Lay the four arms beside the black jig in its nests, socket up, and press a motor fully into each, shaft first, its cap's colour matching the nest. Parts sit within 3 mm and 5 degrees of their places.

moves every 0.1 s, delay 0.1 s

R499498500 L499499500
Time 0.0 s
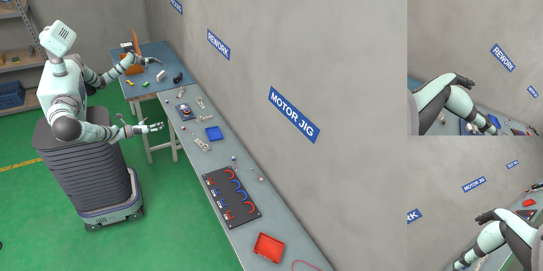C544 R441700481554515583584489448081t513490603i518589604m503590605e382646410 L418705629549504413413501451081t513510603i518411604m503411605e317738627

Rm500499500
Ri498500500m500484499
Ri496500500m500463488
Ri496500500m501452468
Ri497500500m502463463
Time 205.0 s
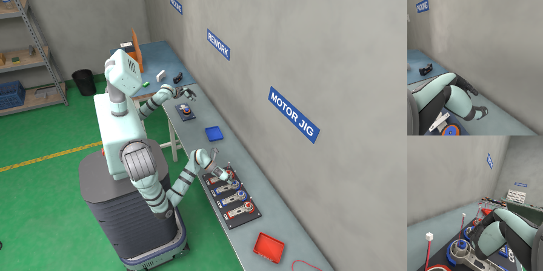C544 R537753432562578509546473415000t518537568i514540605m505537562e455752393 L486730572579561491489500401018t513482605i512439606m505464562e390746537

R505508501
R501507499
R499506499
R499504500e502499496
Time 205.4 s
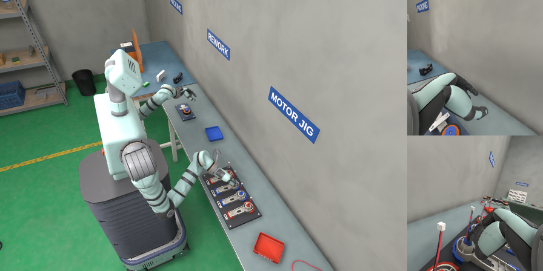C544 R539757432562578509546473415000t518537568i514540605m505537562e457752393 L486730572579561491489500401018t513482605i512439606m505464562e390746537

R500503500
R500504500
R500506500
R501507501
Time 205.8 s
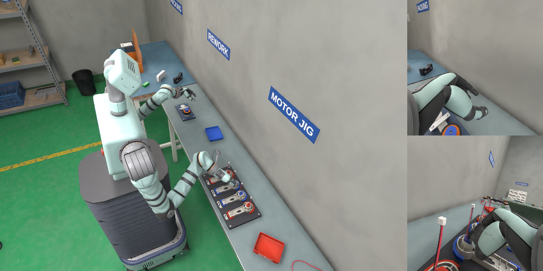C544 R539758433563577509545473415000t518537568i514541605m505537562e457752392 L486729572579561491489500401018t513482605i512439606m505464562e390746537

R502508501
R503510501i500499500
hold
hold
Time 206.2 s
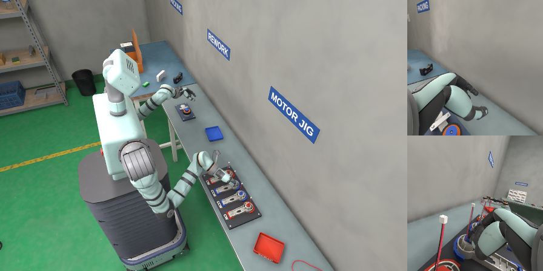C544 R539758433563577509545473415000t518537568i514541605m505537562e458752392 L485729572579561491489500401018t513482605i512439606m505464562e390746537

hold
R502510500i500498499
hold
Ri500497499
Ri501495498
hold
R502508500i500496499
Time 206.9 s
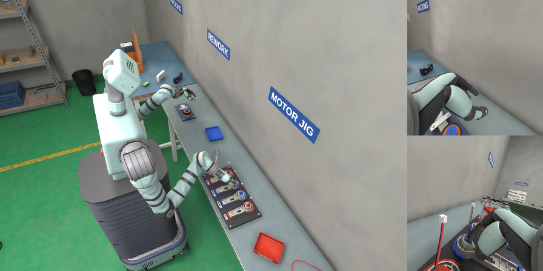C544 R539758433563577509545473415000t518537568i515542605m505537562e458752392 L485729572579561491489500401018t513482605i512439606m505464562e390746537

R501501500i500495498
R498492499
R489480495i500496499
R478470490i500497499e488501498
